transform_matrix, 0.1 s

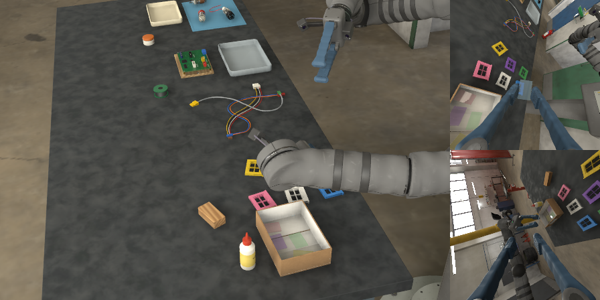R 522 -39 1158, 46 81 -35, -22 -28 -93, 40. L 611 140 1026, -34 -73 -59, -78 -13 61, 28. Camera 888 1160 1852, -8 -80 -60, -99 14 -5
right matrix: 0.860 -0.218 0.461 0.522 -0.508 -0.283 0.814 -0.039 -0.047 -0.934 -0.354 1.158; gripper: 0.040
left matrix: 0.524 -0.780 -0.342 0.611 -0.667 -0.125 -0.734 0.140 0.530 0.613 -0.586 1.026; gripper: 0.028

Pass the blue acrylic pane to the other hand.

right matrix: 0.860 -0.217 0.462 0.528 -0.509 -0.283 0.813 -0.042 -0.046 -0.934 -0.354 1.154
left matrix: 0.630 -0.656 -0.416 0.604 -0.613 -0.090 -0.785 0.124 0.477 0.750 -0.458 1.041; gripper: 0.022
